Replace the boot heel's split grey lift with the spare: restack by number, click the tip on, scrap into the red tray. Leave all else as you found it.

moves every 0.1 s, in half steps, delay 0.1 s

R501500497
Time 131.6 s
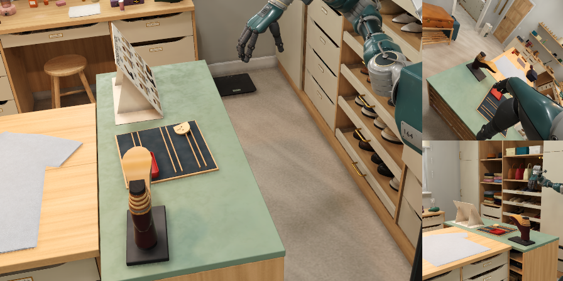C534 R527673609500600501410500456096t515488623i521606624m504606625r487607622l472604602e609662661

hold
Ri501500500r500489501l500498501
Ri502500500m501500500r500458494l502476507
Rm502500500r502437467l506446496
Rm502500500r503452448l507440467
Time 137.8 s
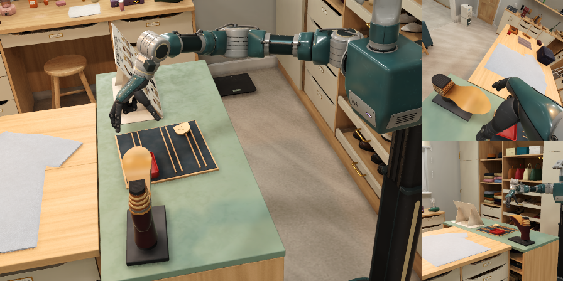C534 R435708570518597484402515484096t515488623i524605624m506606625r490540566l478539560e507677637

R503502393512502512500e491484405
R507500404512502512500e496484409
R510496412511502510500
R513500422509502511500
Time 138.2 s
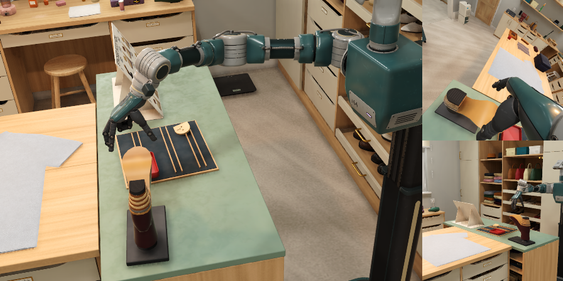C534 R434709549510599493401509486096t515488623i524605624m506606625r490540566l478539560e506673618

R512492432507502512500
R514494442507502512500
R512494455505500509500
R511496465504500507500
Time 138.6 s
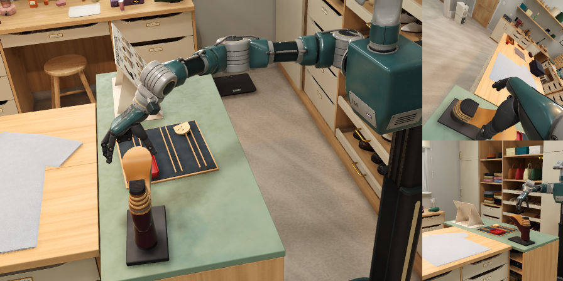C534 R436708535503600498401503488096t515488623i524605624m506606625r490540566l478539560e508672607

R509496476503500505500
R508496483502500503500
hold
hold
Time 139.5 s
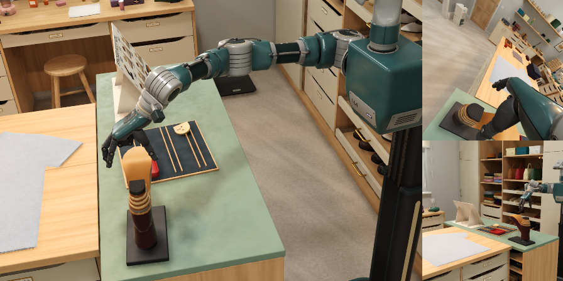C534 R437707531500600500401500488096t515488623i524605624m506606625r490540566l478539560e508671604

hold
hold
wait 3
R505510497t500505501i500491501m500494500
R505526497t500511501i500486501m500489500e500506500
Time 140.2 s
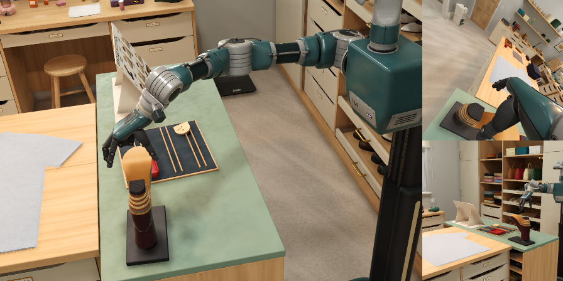C534 R437707531500600500401500488096t515488623i524605625m506606625r490540566l478539560e508671604

R502552496t500511501i500487500m500488500e500524500
R502570496t500512500i500489500m500488500e499536498
R502578496t500512500i500495500m500488500e499542498
R502568496499500503500t500506500i500495500m500490500
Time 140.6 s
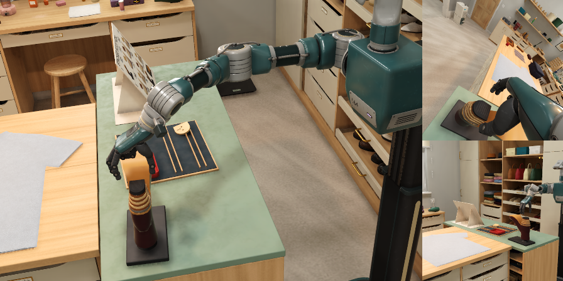C534 R438719530500600500401500488071t515503624i524587625m506590625r490540566l478539560e508675604

R503550498t500505500i500496500m500495500
R503528498t500504500i500498500m500499500
R504510500t500515499i500494500m500495499r500500498l501500498
Rt500501500i500499500m500499500r500500499l501500500
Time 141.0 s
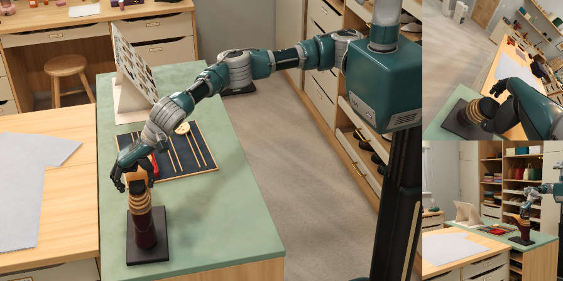C534 R437728530499600499401499487057t515511624i524583625m506583625r490540566l478539560e508681605

Rt500498500
Rr500500501
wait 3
Rt500506500i500495500m500495500
hold
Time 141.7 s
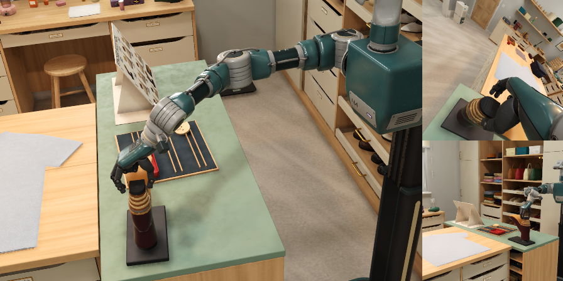C534 R437728530499600499401499487056t515512624i524582625m506582625r490540566l479539560e508681605

Rt500505500i500495500m500495500
Rt500504500i500495500m500495500
Rt500504500i500495500m500495500
Rt500499500i500495500m500495500
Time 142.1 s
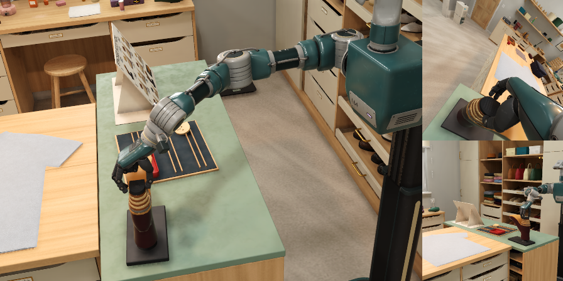C534 R437728530499600499401499487042t515517624i524575625m506575625r490540566l479539560e508681605

Rt500498500i500495500m500495500
Ri500495500m501500500
Rt501516498i499494499m500494498r500500499l500500499
Rt502531492i498487496m499487495r500500497l500500497
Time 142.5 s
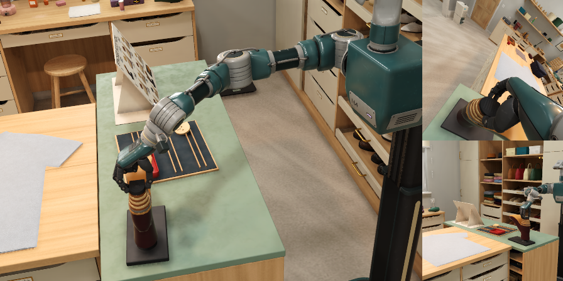C534 R437728530499600499401499487041t515516625i524571626m506572626r490540566l479539560e508681605

Rt504541485i498481493m499481492
Rt504539486i498480493r500500497l501500497
Rt504540485i498478493m500479492r500500497
Rr500500497l500500498
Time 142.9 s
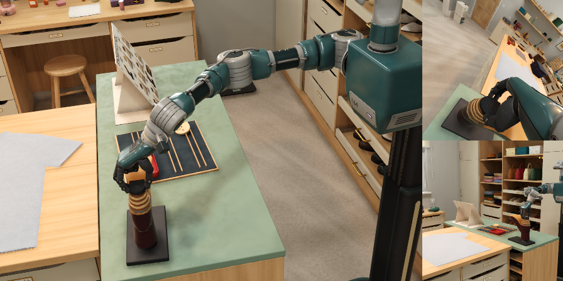C534 R437728530499600499401499487036t515520624i524570625m506571625r490540563l479539557e508681605

Rr500500497l500500498
hold
Rr500501497l500501498
R503496498
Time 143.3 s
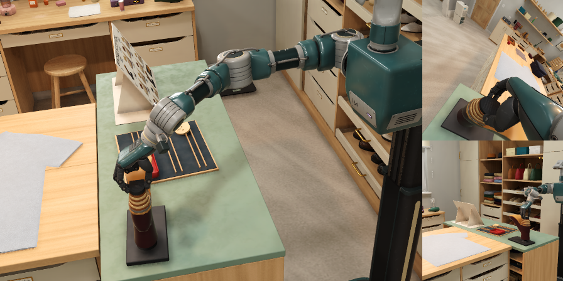C534 R437728530499600499401499488035t515520624i525570625m507571625r491540559l479540554e508681605

R503490498
R503486498t505540485m498480492r499501499l500501498
R503480498
R504468500
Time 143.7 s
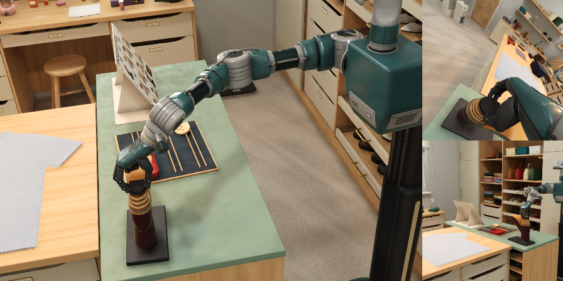C534 R437726530499600499401499488035t515520625i525570625m507570625r490541557l478541551e508680605

R507462503r500501499
R512466520
R522472552500498500500
R532484583e488496599
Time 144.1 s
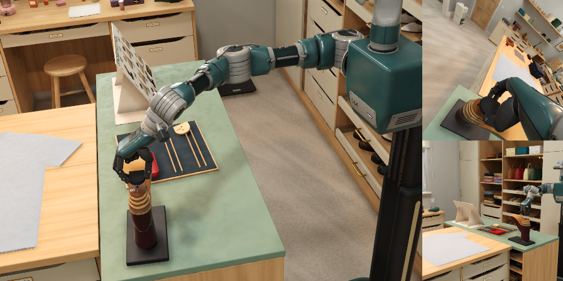C534 R439720534499600499401499487035t515520625i525570625m506570625r490542556l478541551e507678611

R536492602e494500614
R541498606e503502616
R543500605502498499500
R542498603
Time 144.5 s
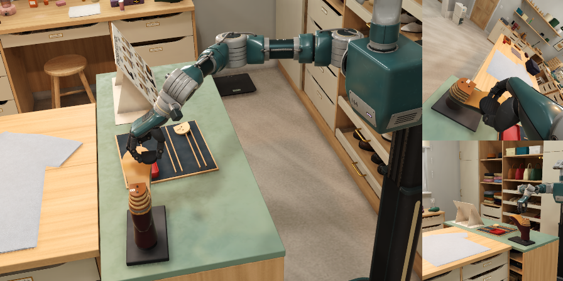C534 R445718553499600499401499487035t515520625i525570625m506570625r490542556l478541551e507678630

R540500604
R541500606
R541500606
R542506603501498497500e547500600
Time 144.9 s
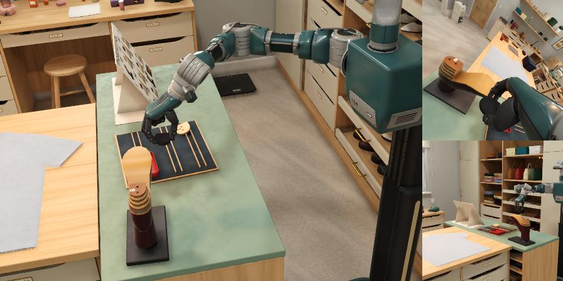C534 R454718577499600499401499486035t515520625i525570625m506570625r490542556l478541551e514679658

R540516600
R537534595502496499500
R532558583502496499500
R527576575502496499500
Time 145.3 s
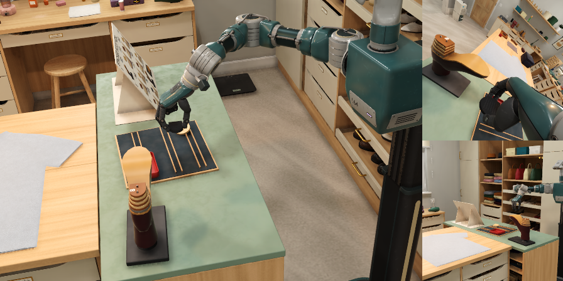C534 R461723595499600499401499484035t515520625i525570625m506570625r490542556l478541551e523680672

R524584567500494500500
R525586564500494500500
R525586564500494500500
R525586564
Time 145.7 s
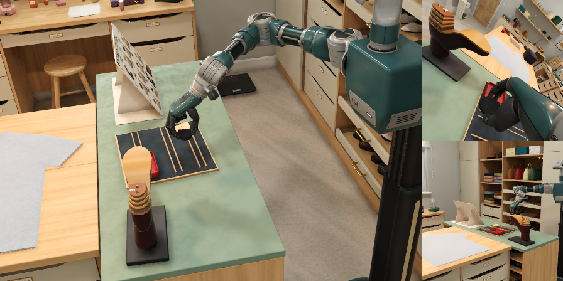C534 R466740610500600500402499480035t515520625i525570625m506570625r490542556l478541551e534685684

R523586565500496500500
R523586565500494500500
R523586565500494500500
R524582558500496500500
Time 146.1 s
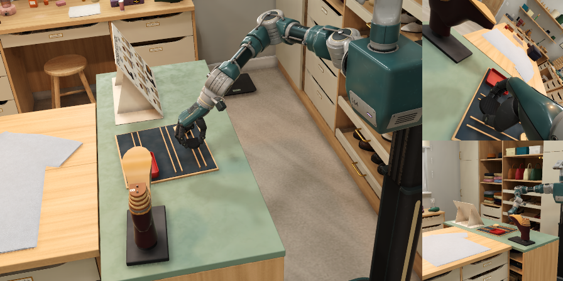C534 R470759623500600500403500476035t515520625i525570625m506570625r490542556l478541551e543687692

R519578547500496500500e515500509
R513564529
R506544513
R505526501
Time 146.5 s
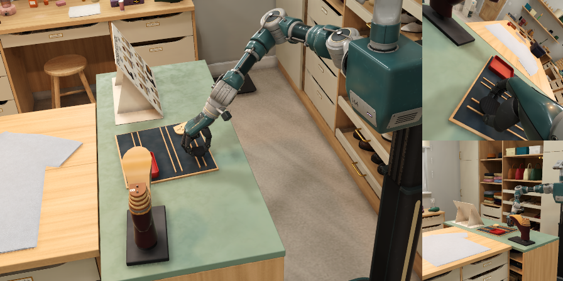C534 R473773632500600499403500474035t515520625i525570625m506570625r490542556l478541551e547687694

hold
R503500498
hold
hold
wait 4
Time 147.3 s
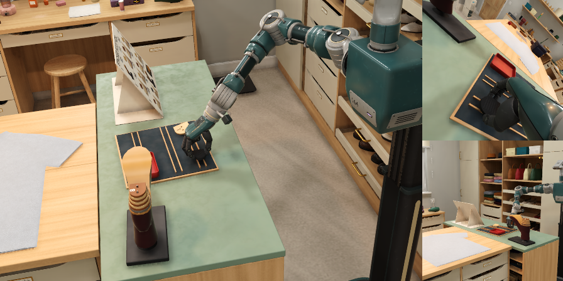C534 R473776632500600499403500474035t516520625i525570625m506570625r490542556l478541551e547688694

hold
R502498499t505541484m499481493r500501499
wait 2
R501498497
hold
R503500498
R507504496
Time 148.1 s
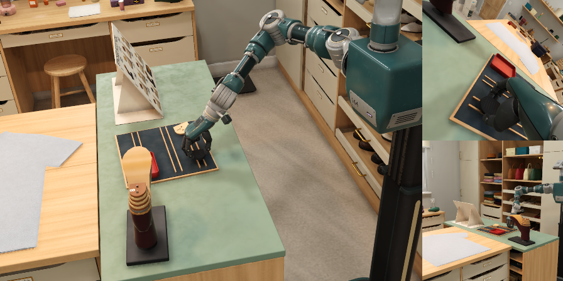C534 R473776632500600499403500474035t516520624i525570625m506570625r490543556l478541551e547688694

R510510494
R509516495
R507518496
R503514498
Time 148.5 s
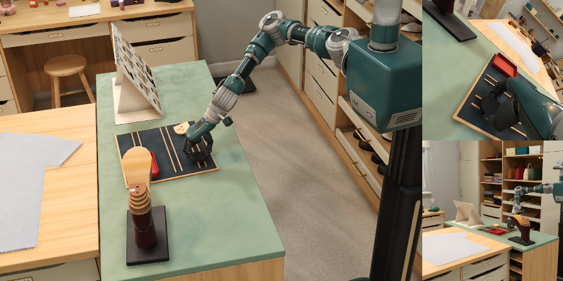C534 R474778632500600499403500474035t516520624i525570625m506570625r490543556l478541551e546689693

R503510498
R503508498
hold
hold
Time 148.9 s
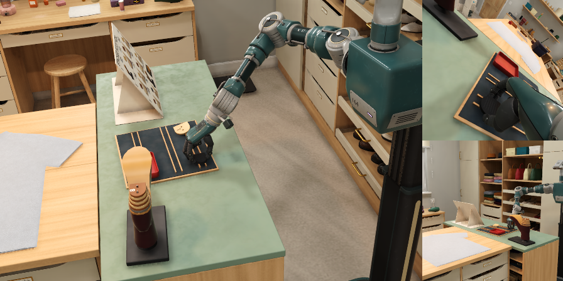C534 R474780631500600499403500474035t516520624i525570625m506570625r490543556l478541551e546690693

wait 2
Rt502522495i498489498m500490497
R503504501t501500500i500499500m500499500
Rt500499500i500501500m500501500
Rt500499500i500502500m500502500
Rt500499500i500502500m500502500
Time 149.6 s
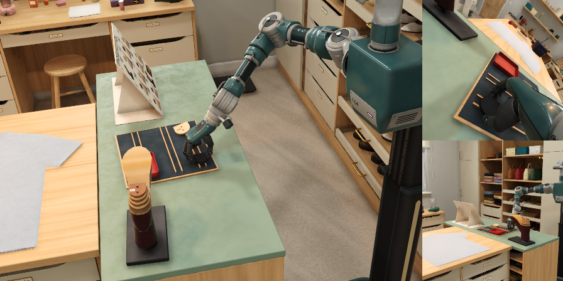C534 R474780631500600499403500474040t516517625i525571625m507572625r490543556l478541551e546690693

R503500498t500499500i500502500m500503500
Rt500493500i500508500m500509500r500500503l500500502
R503500498t499488500i499512500m500515500r500499503l500499503
Rt499488499i499509500m499515499r500498507l501498506
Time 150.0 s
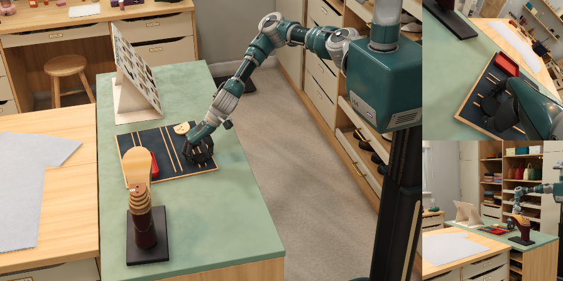C534 R474780631500600499403500474049t516514625i525578625m507578625r490542557l478541552e546690693

R503498498m499511499r500499504
R502486499t500501500m500506500l500500503
R502470499t500504501m500498501r500500502l500500502
R502444496m500494501
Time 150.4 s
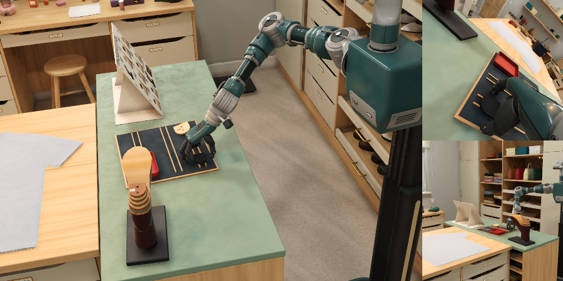C534 R474779631500600499403500474067t515506624i524584625m506592625r490541562l478540557e546690693

R503422489m500494500r500500502
R494406471500502500500t500501500r500500502l500500501
R488406449500504500500
R480408433500504500500
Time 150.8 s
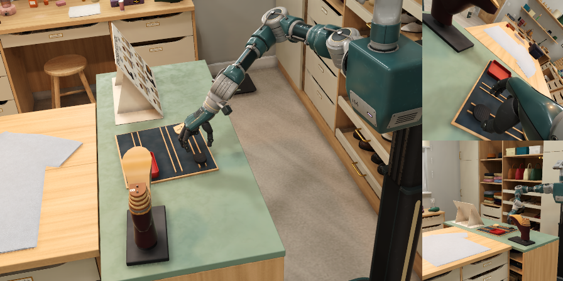C534 R473763628500600499403500475061t515509625i524584625m506585625r490541565l478539559e548686695

R478410425500506500500r500499501
R478410425500506500500e450494465
R478410425500506500500e447488460
R479410426500506500500e442482451
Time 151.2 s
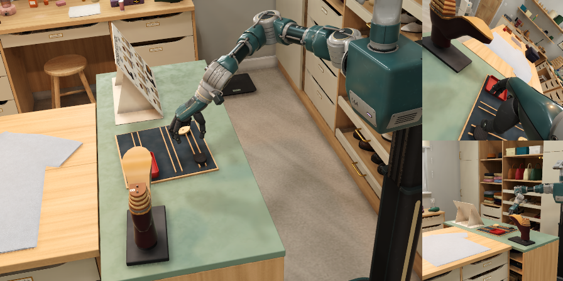C534 R467742611500600499402499480060t515509625i524584625m506585625r490540566l478539559e537685687

R479412426500506500500e444486447
R478412425e444482443
R477418420500504500500
R472434412501506502500
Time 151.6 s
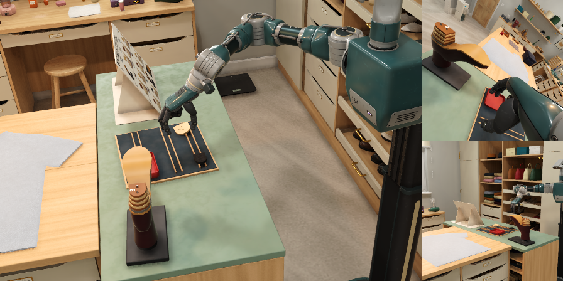C534 R462725596500600499401500483060t515509625i524584625m506585625r490540566l478539559e525681675

R467450400
R465476393500502500500
R464490391500502500500
R464498391
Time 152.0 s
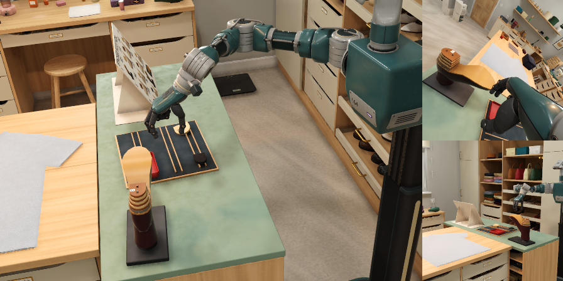C534 R455718577500600499401500485060t515509625i524584625m506585625r490540566l478539559e515679660

R463500389e465492393
R463500389
R463500389
R463500389
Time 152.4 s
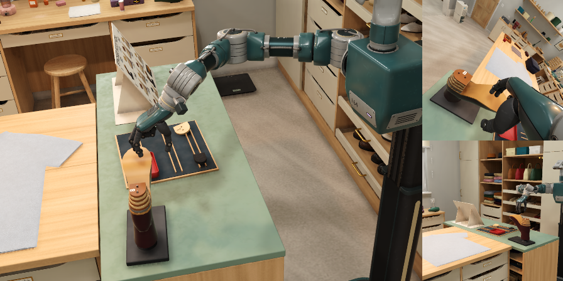C534 R445719552500600500401500486060t515509625i524584625m506585625r490540566l478539559e507678631

R464502391499502503500
R469506404
R476514423
R485520456
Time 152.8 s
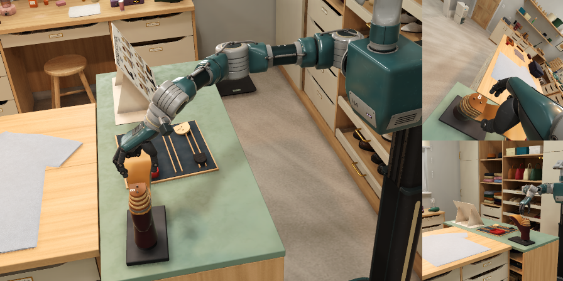C534 R439720534500600500401500487060t515509625i524584625m506585625r490540566l478539559e507678612

R494524483
R500516500
hold
R503500501500500500500
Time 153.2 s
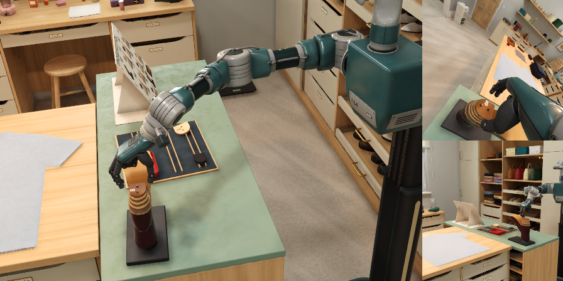C534 R437724530499600500401499487060t515509625i524584625m506585625r490540566l478539559e508680605

hold
hold
hold
hold
hold
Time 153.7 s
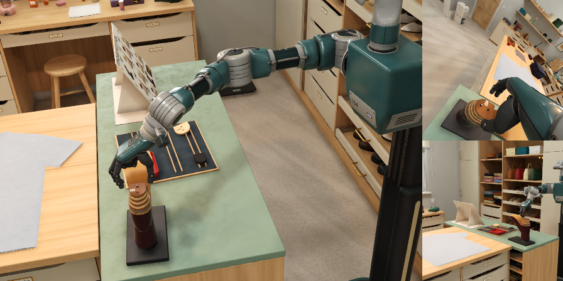C534 R437724530500600500401500487060t515509625i524584625m506585625r490540566l478539559e508680605

hold
R504510500
R506524499
R504542500e502514499
R503550501
